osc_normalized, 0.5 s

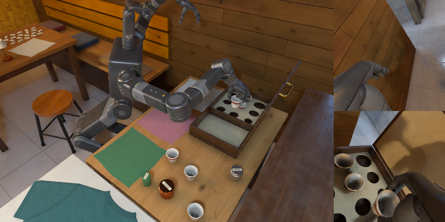R 601 -257 156, 0 0 -100, 98 -18 0, 47, tips 15 16 124, 24 78 125, 7 78 125, -10 41 60, -21 41 54. L 420 320 351, 0 0 -100, -100 0 0, 96, tips 15 12 123, 21 -106 124, 4 -106 125, -13 -107 122, -28 -104 102. Base. Camera 210 -1150 899, 2 75 -67, 100 -5 -2

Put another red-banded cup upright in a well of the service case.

[0.063, 0.091, -0.278, -0.003, 0.007, 0.003, 0.32, 0.000, 0.000, 0.000, 0.000, 0.000, 0.000, 0.000, 0.000, 0.000, 0.000, 0.000, 0.000, 0.000, 0.000, 0.000, -0.001, 0.003, 0.000, 0.000, 0.000, 0.000, -1.00, 0.000, 0.000, 0.000, 0.000, 0.000, 0.000, 0.000, 0.000, 0.000, 0.000, 0.000, 0.000, 0.000, 0.000, 0.000, 0.000, 0.000, 0.000]
